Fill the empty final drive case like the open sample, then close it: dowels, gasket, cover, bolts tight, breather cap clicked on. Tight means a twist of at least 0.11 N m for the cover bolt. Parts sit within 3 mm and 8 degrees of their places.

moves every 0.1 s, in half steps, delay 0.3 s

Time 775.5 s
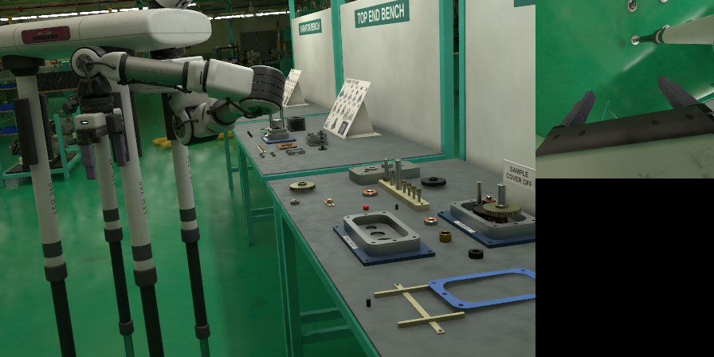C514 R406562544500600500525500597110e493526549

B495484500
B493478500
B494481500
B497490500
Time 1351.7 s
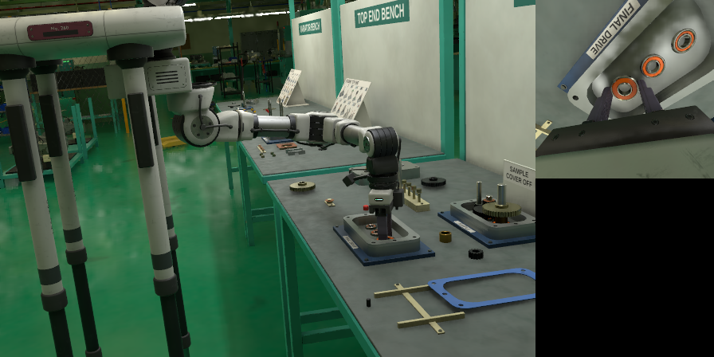C514 R558620560500600500535500594046e530563646

R500504500500500500500
hold
R500502500
hold
hold
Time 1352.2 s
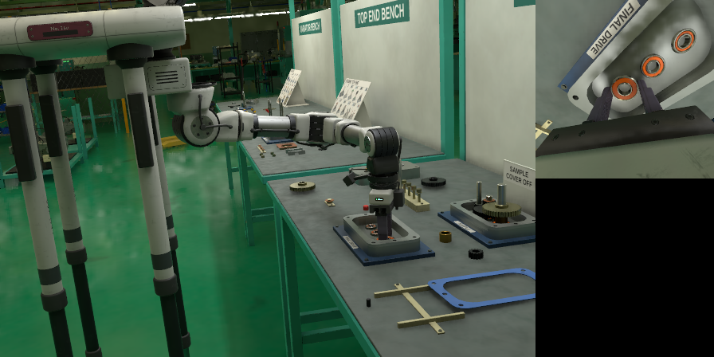C514 R558620560500600500535500594050e530563646

hold
R501474502
R503446507
R508428525500496500500
R513430547500494500497
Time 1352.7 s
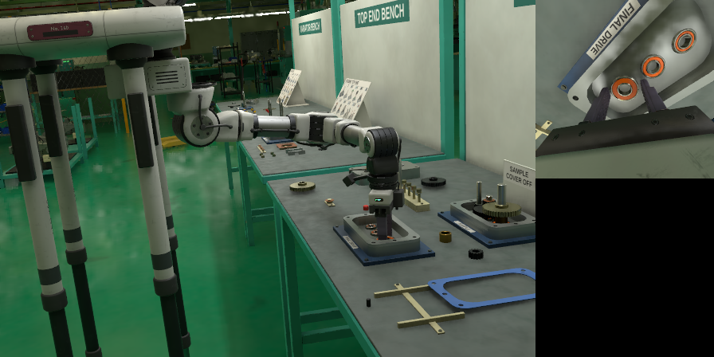C514 R558619560500600500535500594054e530562646

R521446571500490500500e479482554
R527466591500488500500
R530478598500486500500
R531480600501486502496
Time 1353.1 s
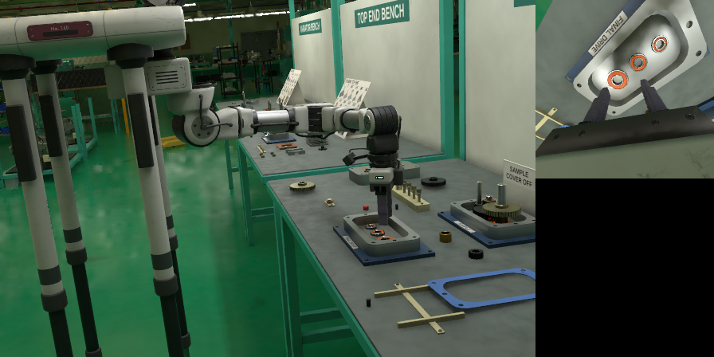C514 R560605567500600500532500595052e528556653

R530480598501486502500
R530480598500486500500
R531482600502486499500
R531482600502486499497
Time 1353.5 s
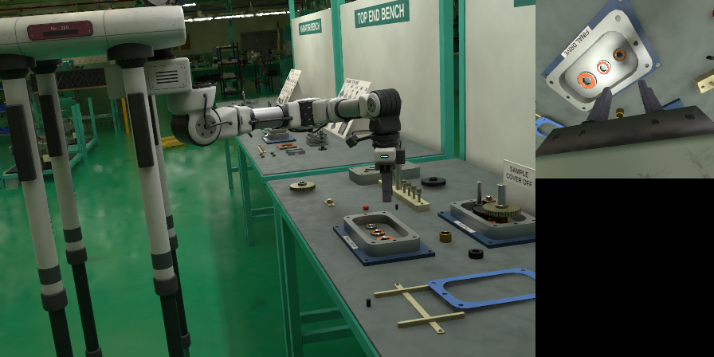C514 R565600586500600500523500597047e522554664

R531480600500486500500
R531480600500486500500
R530480598502486499500
R530482598502486499496e470464527
